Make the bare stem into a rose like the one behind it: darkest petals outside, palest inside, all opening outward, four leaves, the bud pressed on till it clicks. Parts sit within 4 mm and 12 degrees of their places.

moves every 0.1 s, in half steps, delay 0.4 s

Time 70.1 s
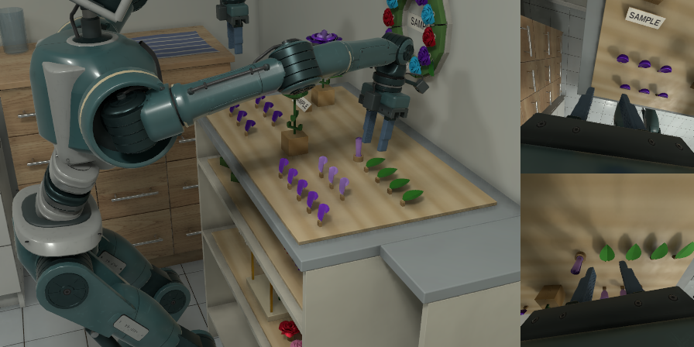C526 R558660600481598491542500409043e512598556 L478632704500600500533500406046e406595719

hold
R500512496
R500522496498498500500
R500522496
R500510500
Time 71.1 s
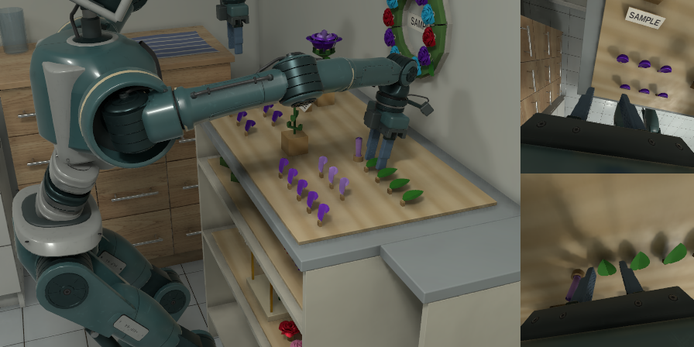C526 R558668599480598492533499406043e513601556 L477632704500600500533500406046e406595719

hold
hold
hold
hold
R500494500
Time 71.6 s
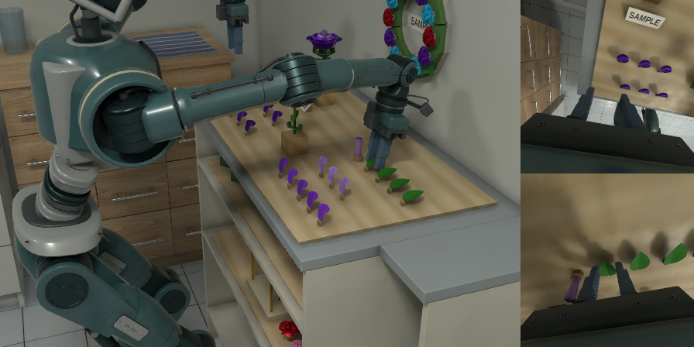C526 R558668599480598492533499406028e513601556 L477631704500600500533500406046e406595719

R500490500
R500484500
R500478500
R500464500
R500450500500498498500
R498432500500488498500
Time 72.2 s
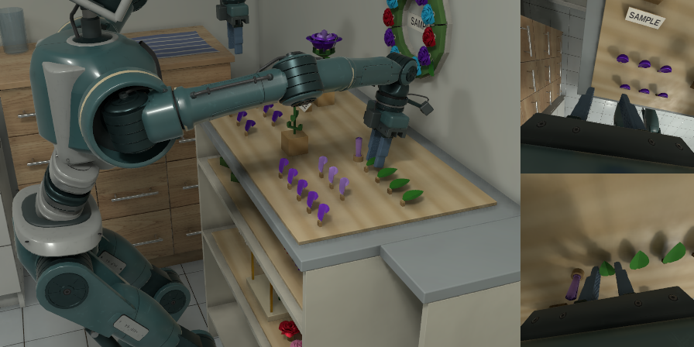C526 R558667599480598492533499406026e513601556 L477631704500600500533500406046e406595719

R494418504500476500500
R481404513500458500500
R466394521500446498500
R447396534500436498500
R433408543502430498500
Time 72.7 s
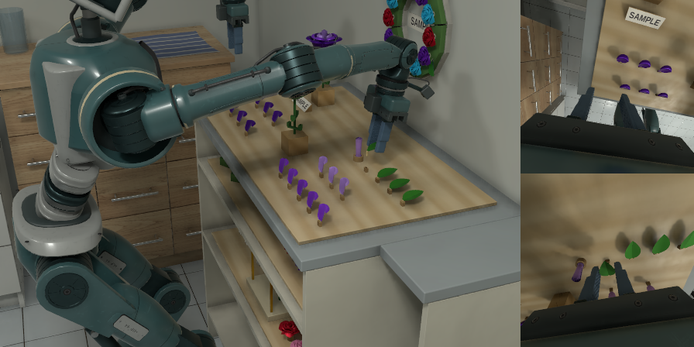C526 R558656599481598492536499407026e512595555 L477631704500600500533500406046e406595719

R420424552502426498500e469440508
R411438557502424498500e469446512
R405454563502422500500e471458518 L500500500
R403468565502422500500e472468520
R400482569502420500500e474476526
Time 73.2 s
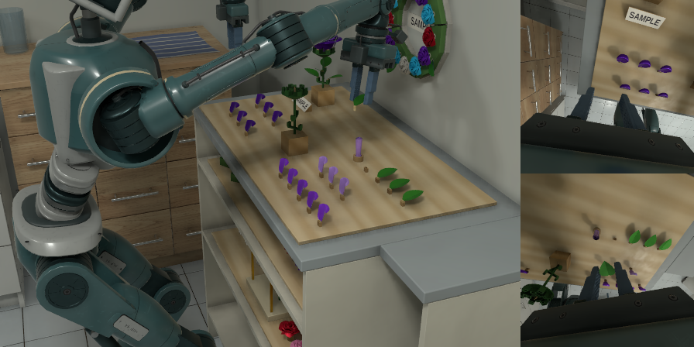C526 R548630606488598485576499436026e506582557 L477631704500600500533500406046e406595719

R398494570502420500500
R398512570502422502500
R403530567502426502500
R413556558502430502500
R430578547502434502500
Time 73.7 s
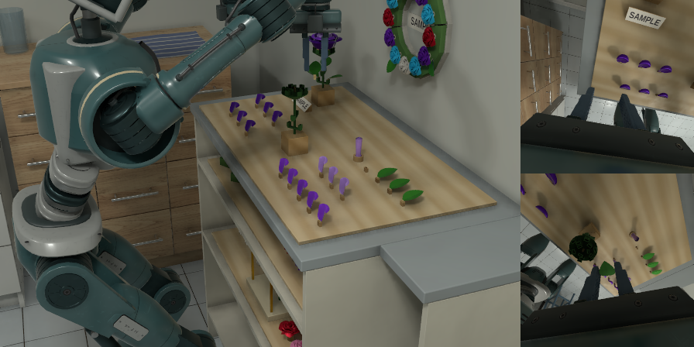C526 R521619625502599483600499509026e497570563 L477632704500600500533500406046e406595719

R466592523502444502500
R502594500502454502500e529536490
R521576486502470502500e528528480
R523552484502482502500
R517526489
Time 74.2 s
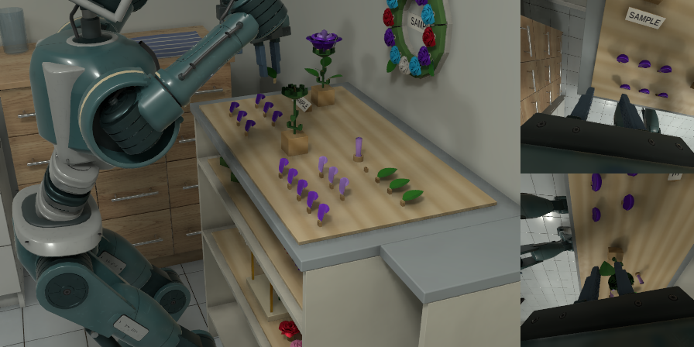C526 R500629639510599488577500564026e496573571 L477632704500600500533500406046e406595719

R508512495
hold
hold
hold
R511500489494496496500
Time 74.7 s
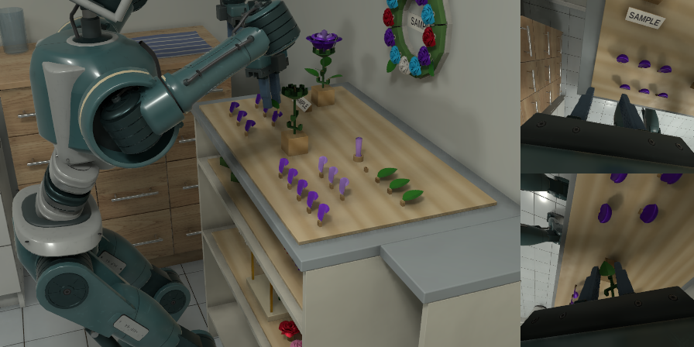C526 R502646637511599492558500581026e501580568 L477632704500600500533500406046e406595719

R522504480491492491500
R524508478
R519512483496498496500
R515516489498498498500
R509516493
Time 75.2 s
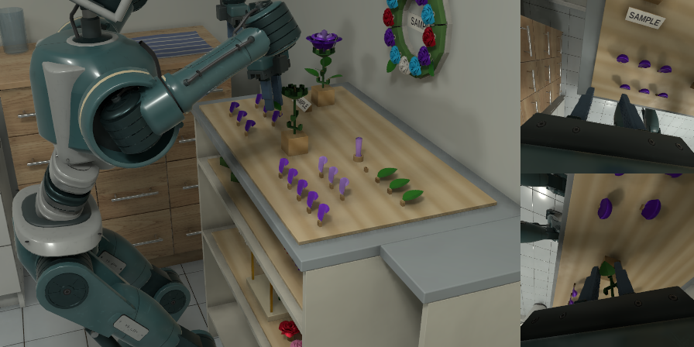C526 R504647635513599490557501582026e502580567 L477632704500600500533500406046e406595719

R504512496
R502508498
hold
hold
hold
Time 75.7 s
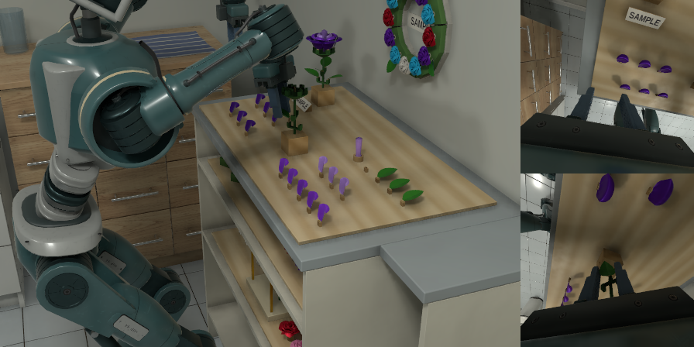C526 R508651632516598488555501584026e503581565 L477632704500600500533500406046e406595719

R500500500500500500512
hold
hold
hold
hold
hold
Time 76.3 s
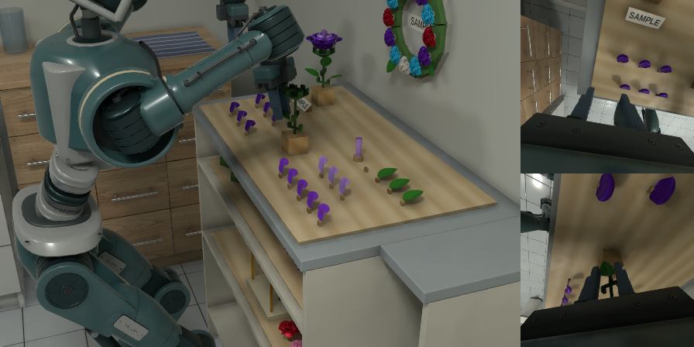C526 R508651632516598488555501584027e503581565 L477632704500600500533500406046e406595719

R489488507
R477474516500502500500
R464458525500512500500
R460444527500526500505
R471420514500540500500
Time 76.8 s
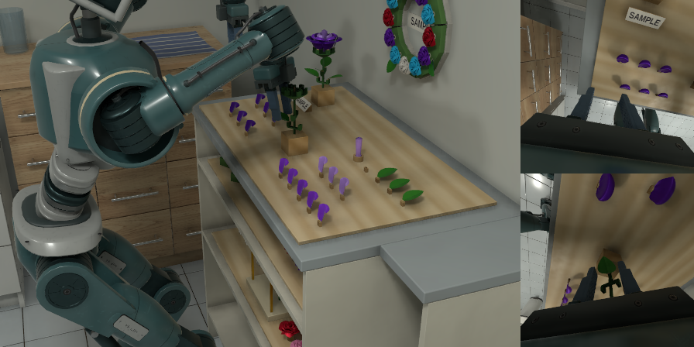C526 R508651632516598488555502584038e503581565 L477632704500600500533500406046e406595719

R492406495500552500500
R535420465500562500500
R573450437500568500500e508478450
R594480421500572500500e521490439
R596496419500574500500e525502442
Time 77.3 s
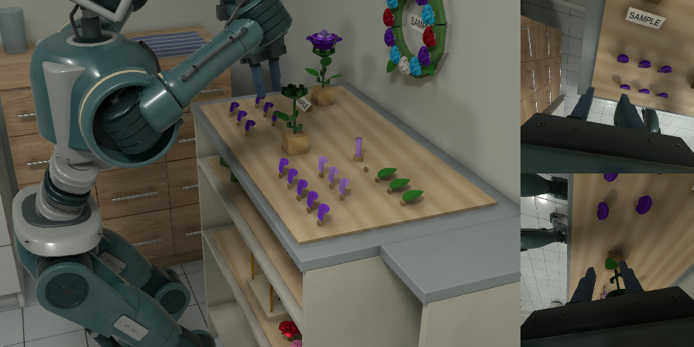C526 R500636637513598485572501570043e498576571 L477632704500600500533500406046e406595719

R596510423500574500500e526512448
R598518423500576500500e524518454
R596526425500578500500
R594534427498578500500
R592544429498576500500
